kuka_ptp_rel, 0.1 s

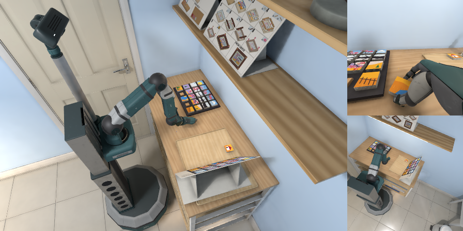R joints -9 55 122 -49 53, 580 116 18, 32 53 -78, 86 -51 0, 30, tips 15 15 125, 15 76 126, 7 44 67. Torso joints 677. Base. Camera 178 -784 1227, 19 62 -76, 93 -35 -6

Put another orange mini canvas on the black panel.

PTP_REL {A1 -0.07, A2 -1.63, A3 0.63, A4 0.77, A5 0.13}
GRIP(14.9)
